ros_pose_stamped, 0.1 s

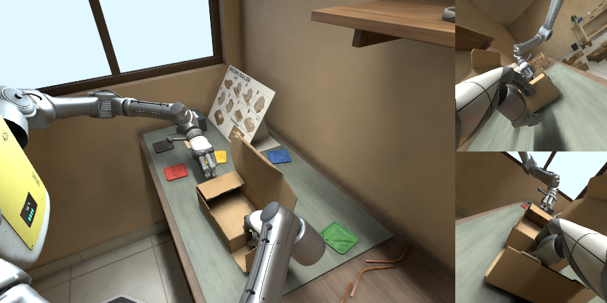R 584 -136 40, -10 28 -96, -3 96 28, 0, tips 18 48 133, 18 60 135, 7 48 68, -11 47 59. L 566 147 76, 3 -49 -87, -6 87 -49, 47, tips 14 -21 134, 25 -80 135, 6 -88 137, -11 -43 71. Base. Camera 362 -556 690, 31 76 -58, 91 -42 -6
right_pose: {position: {x: 0.5841, y: -0.1355, z: 0.0401}, orientation: {x: 0.021, y: -0.989, z: -0.141, w: 0.045}}
right_gripper: {position: 0.0000}
right_thumb: {thumb_x: 0.0182, thumb_y: 0.0476, thumb_z: 0.1330}
right_index: {index_x: 0.0182, index_y: 0.0598, index_z: 0.1353}
right_middle: {middle_x: 0.0070, middle_y: 0.0484, middle_z: 0.0676}
right_ring: {ring_x: -0.0109, ring_y: 0.0468, ring_z: 0.0592}
left_pose: {position: {x: 0.5658, y: 0.1469, z: 0.0765}, orientation: {x: -0.033, y: 0.966, z: -0.256, w: 0.007}}
left_gripper: {position: 0.0473}
left_thumb: {thumb_x: 0.0136, thumb_y: -0.0206, thumb_z: 0.1341}
left_index: {index_x: 0.0253, index_y: -0.0805, index_z: 0.1352}
left_middle: {middle_x: 0.0064, middle_y: -0.0878, middle_z: 0.1374}
left_ring: {ring_x: -0.0107, ring_y: -0.0434, ring_z: 0.0713}
base: {forward: 0.0000, left: 0.0000, turn_left: 0.000}

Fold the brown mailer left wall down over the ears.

right_pose: {position: {x: 0.5841, y: -0.1360, z: 0.0313}, orientation: {x: 0.019, y: -0.989, z: -0.139, w: 0.055}}
right_thumb: {thumb_x: 0.0216, thumb_y: 0.0782, thumb_z: 0.1172}
right_index: {index_x: 0.0237, index_y: 0.0281, index_z: 0.1179}
right_middle: {middle_x: 0.0070, middle_y: 0.0483, middle_z: 0.0679}
right_ring: {ring_x: -0.0108, ring_y: 0.0461, ring_z: 0.0603}
left_pose: {position: {x: 0.5672, y: 0.1372, z: 0.0862}, orientation: {x: -0.033, y: 0.955, z: -0.294, w: 0.006}}
left_gripper: {position: 0.0452}
left_thumb: {thumb_x: 0.0137, thumb_y: -0.0207, thumb_z: 0.1341}
left_middle: {middle_x: 0.0064, middle_y: -0.0828, middle_z: 0.1364}
left_ring: {ring_x: -0.0106, ring_y: -0.0434, ring_z: 0.0711}
base: {forward: 0.0000, left: 0.0001, turn_left: 0.000}
